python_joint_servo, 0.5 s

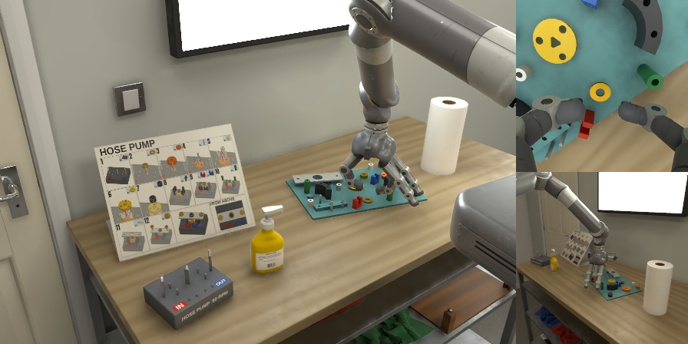R joints -27 64 -45 98 47 54 81, 613 -58 871, 0 0 -100, -80 -60 0, 34, tips 0 -30 158, 30 124 157, 0 27 160, -30 124 157. Torso joints 876. Base. Camera -308 716 1535, 80 -38 -46, -44 -90 -1
arm.servo_j([-0.476, 1.113, -0.781, 1.719, 0.819, 0.939, 1.410])
arm.gripper.move(0.034)
arm.move_thumb(0.000, -0.030, 0.158)
arm.move_index(0.030, 0.124, 0.157)
arm.move_middle(0.000, 0.027, 0.160)
arm.move_ring(-0.030, 0.124, 0.157)
torso.move(0.876)
base.move(0.000, 0.000, 0.000)

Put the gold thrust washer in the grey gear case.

arm.servo_j([-0.474, 1.127, -0.779, 1.713, 0.836, 0.935, 1.432])
arm.move_index(0.030, 0.125, 0.157)
arm.move_ring(-0.030, 0.125, 0.157)
